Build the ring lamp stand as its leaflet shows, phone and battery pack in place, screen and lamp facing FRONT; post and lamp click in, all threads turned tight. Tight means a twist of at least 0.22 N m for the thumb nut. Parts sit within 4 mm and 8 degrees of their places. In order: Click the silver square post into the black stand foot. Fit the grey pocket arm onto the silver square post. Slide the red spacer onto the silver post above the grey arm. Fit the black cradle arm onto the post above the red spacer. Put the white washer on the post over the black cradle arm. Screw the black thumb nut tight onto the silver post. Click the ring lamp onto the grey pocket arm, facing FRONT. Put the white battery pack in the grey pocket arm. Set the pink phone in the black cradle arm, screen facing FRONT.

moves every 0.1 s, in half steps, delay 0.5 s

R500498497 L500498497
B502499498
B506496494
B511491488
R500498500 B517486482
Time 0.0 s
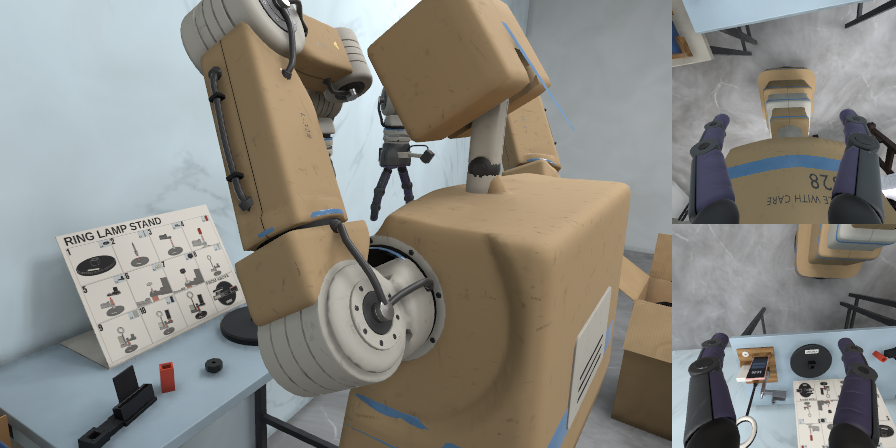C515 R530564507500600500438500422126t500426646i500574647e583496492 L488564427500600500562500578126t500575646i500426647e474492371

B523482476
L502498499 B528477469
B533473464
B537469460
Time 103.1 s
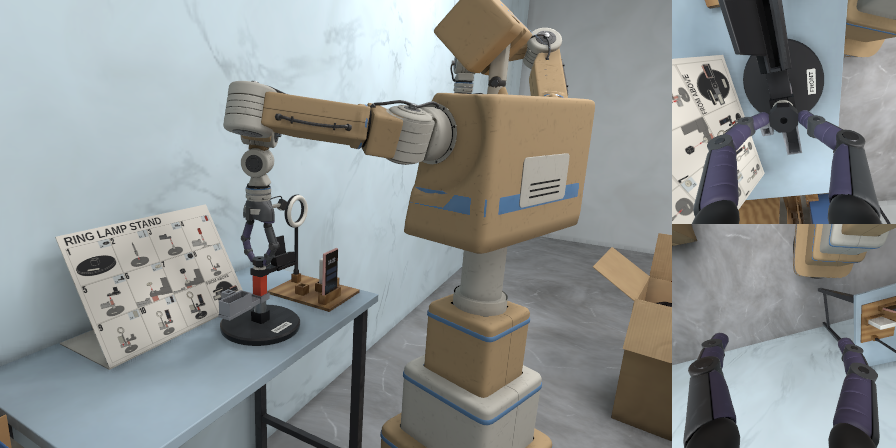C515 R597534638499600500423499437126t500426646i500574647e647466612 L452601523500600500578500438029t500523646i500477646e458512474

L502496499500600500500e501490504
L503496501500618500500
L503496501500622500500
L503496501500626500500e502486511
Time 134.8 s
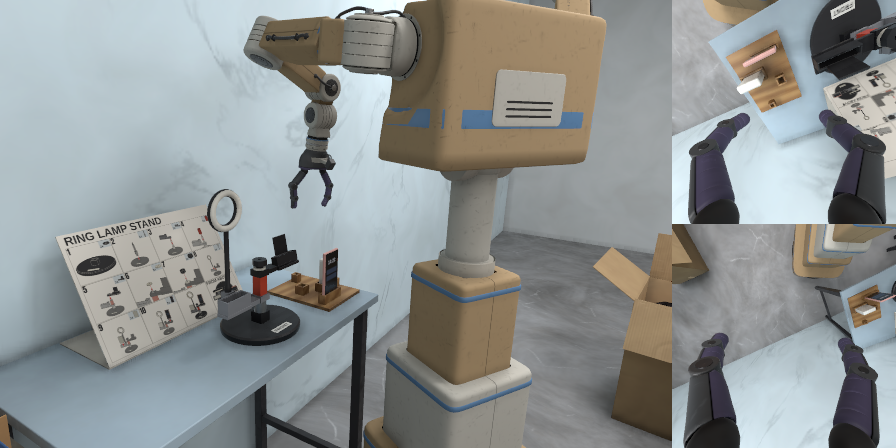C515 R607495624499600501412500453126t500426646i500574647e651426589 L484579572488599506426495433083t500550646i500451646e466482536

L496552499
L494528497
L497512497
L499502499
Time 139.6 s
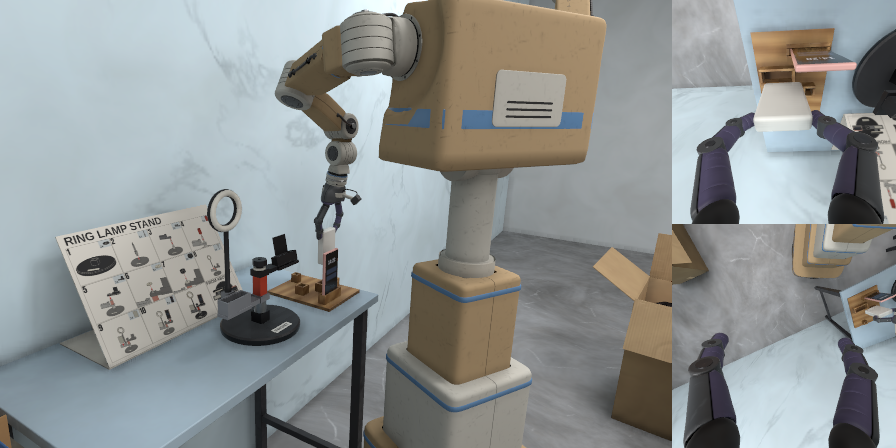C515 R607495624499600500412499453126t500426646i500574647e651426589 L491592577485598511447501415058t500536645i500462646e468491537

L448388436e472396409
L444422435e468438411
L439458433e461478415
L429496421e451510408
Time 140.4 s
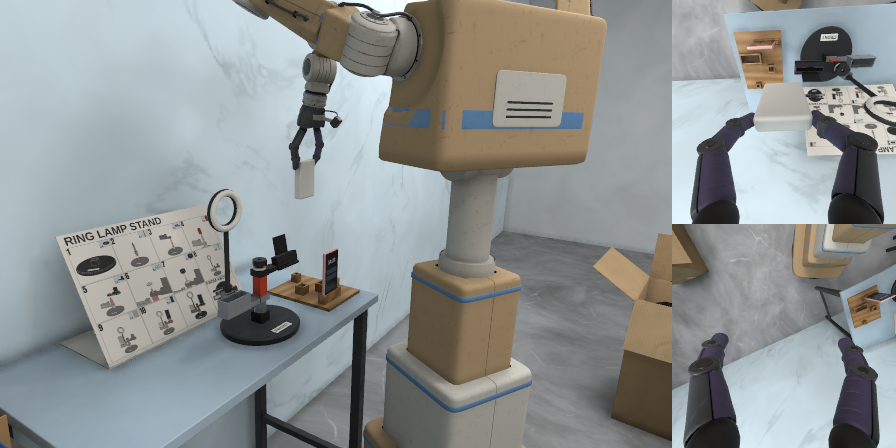C515 R607494624499600500412499453126t500426646i500574647e651426589 L474544552485598511447501416058t500536645i500462646e451451508

L425568380
L435570390
L448574405
L465580436
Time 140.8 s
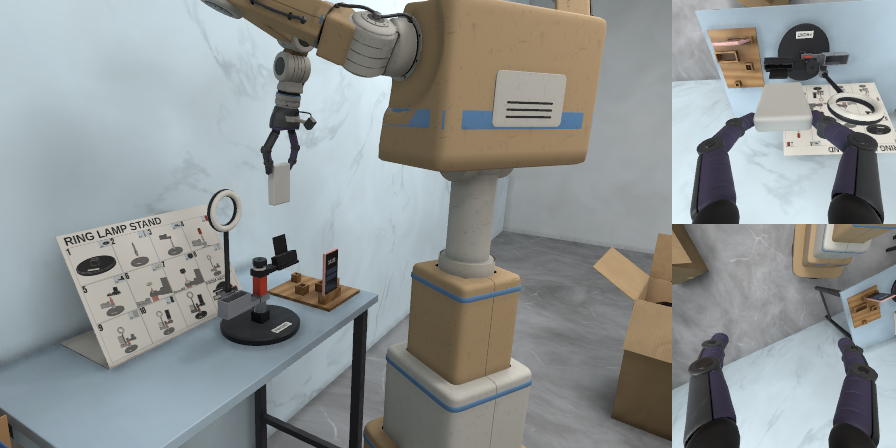C515 R607495624499600500412499453126t500426646i500574647e651426589 L458550534486599510446500416058t500536645i500462646e440461483

L480584463
Re494500503 L492584486e497516511
L497582494e491516525
L501570499e491516531
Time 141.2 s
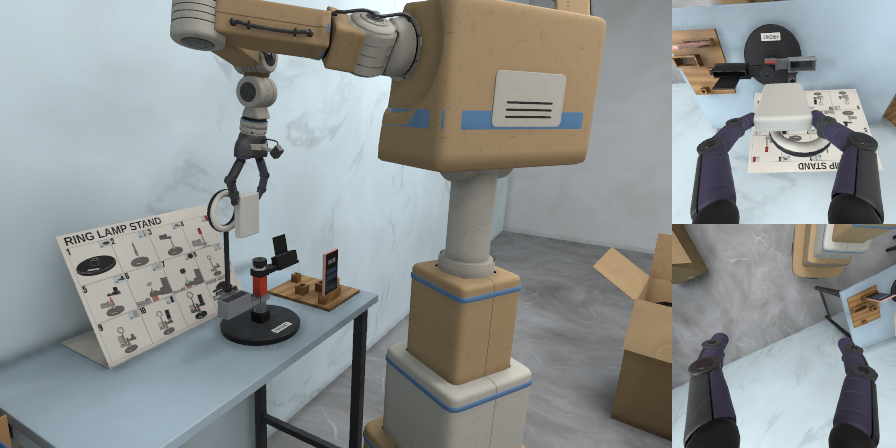C515 R607494624499600500412499453126t500426646i500574647e650426589 L444565511486599510446501416058t500536645i500462646e441480454

L503550500e494514525
L504524501e497510514
L503510500e499506507
Le500504503
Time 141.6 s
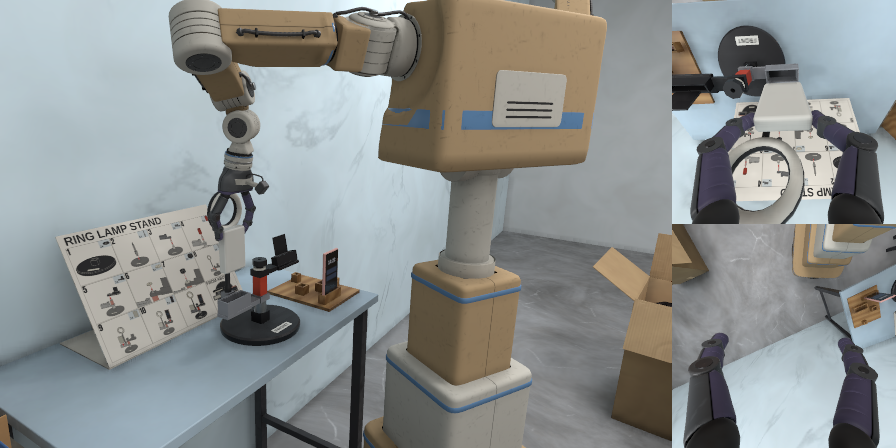C515 R607495624499600500412499453126t500426646i500574647e650426589 L440582504486599509446500416058t500536645i500462646e441485453

L504496501
hold
hold
hold
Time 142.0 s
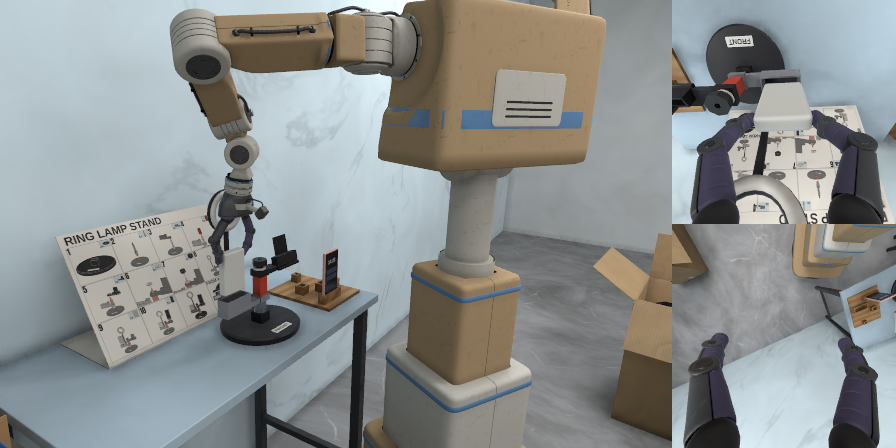C515 R607494624499600501412500453126t500426646i500574647e650426589 L440592503485599509447500415058t500536645i500462646e441487456

hold
L504496499
L507496501
hold
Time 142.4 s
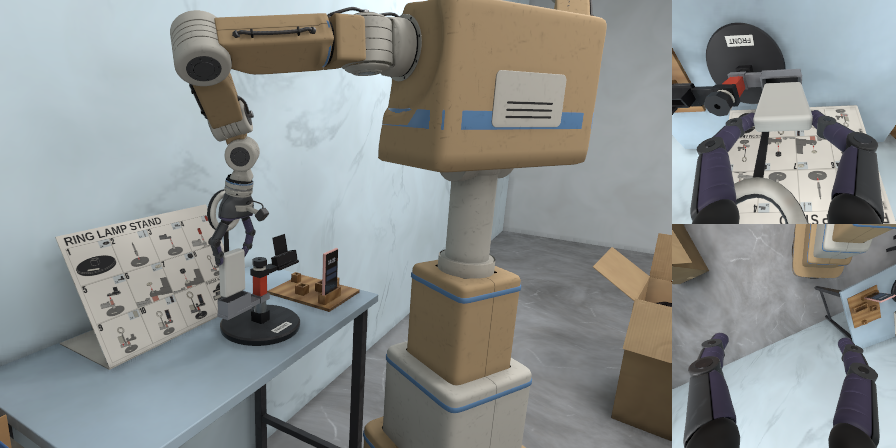C515 R607494624499600500412500453126t500426646i500574647e650426589 L440593504485599509447500415058t500536645i500462646e441487456

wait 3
L504498499
L504500499
L504500499
L504500499
L503504500
L503506500
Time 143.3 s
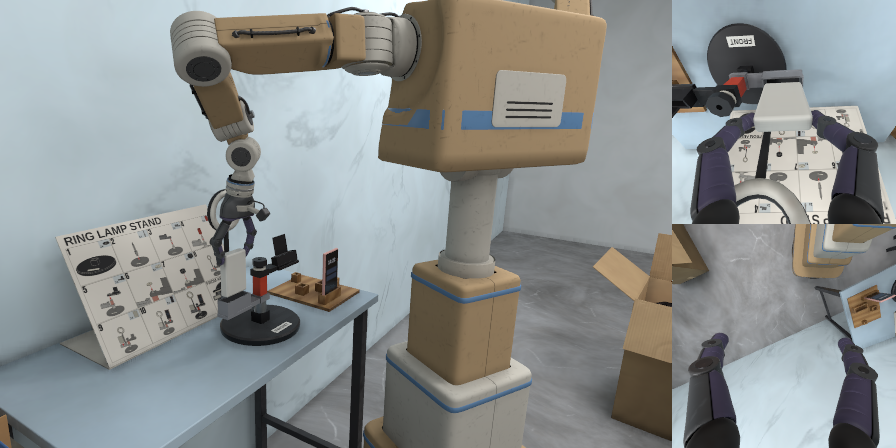C515 R607494624499600500412500453126t500426646i500574647e650426589 L440593504485598509447500415058t500536645i500462646e440487457

L501506499
L501506499
L503508500
L504508499
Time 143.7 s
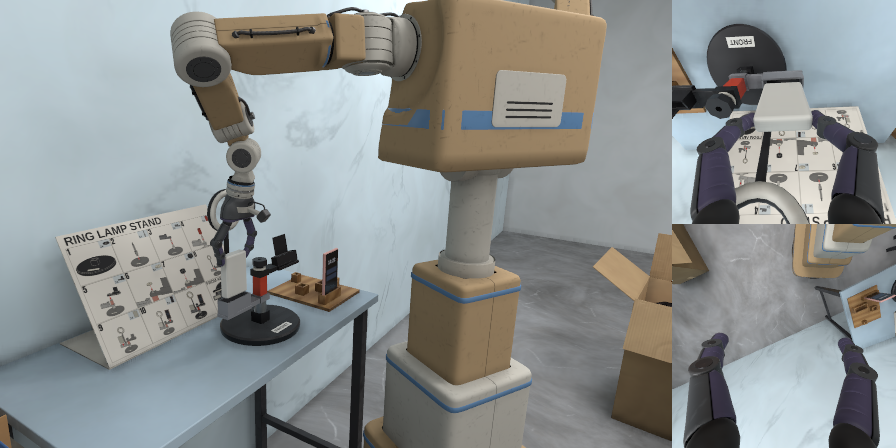C515 R607494624499600500412500453126t500426646i500574647e650426589 L440594504485599509447500416058t500536645i500462646e440488458

L504508499
L501506499
L501506499
L504508499
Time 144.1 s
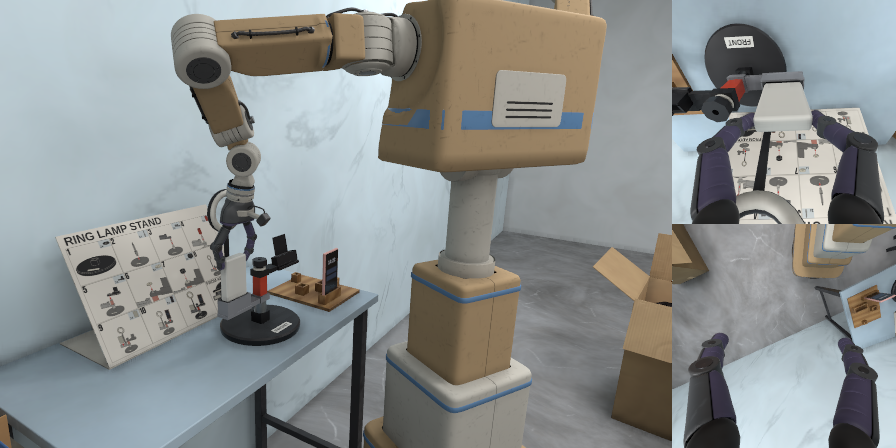C515 R607494624499600500412500453126t500426646i500574647e650426589 L440596504485599509447500415058t500536645i500462646e440489459

L504508499
L503508500
L501506499
L503508497
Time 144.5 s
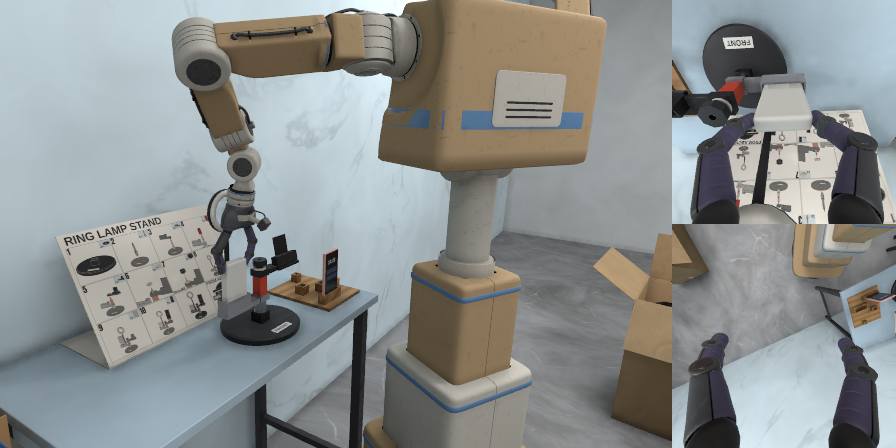C515 R607494624499600500412500453126t500426646i500574647e650426589 L440598504485599509447500415058t500536645i500462646e440489460

L504508499
L503506500
hold
L503496500
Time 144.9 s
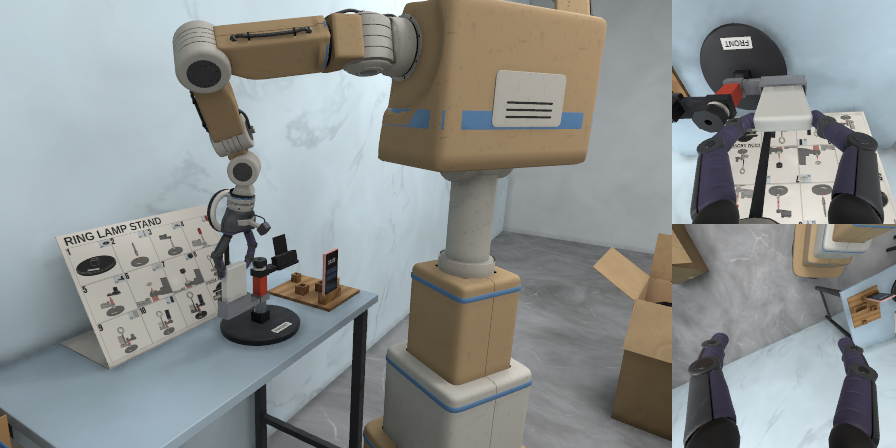C515 R607494624499600500412500453126t500426646i500574647e650426589 L440601504485599509446500416058t500536645i500462646e440491461

hold
L501496499
hold
hold
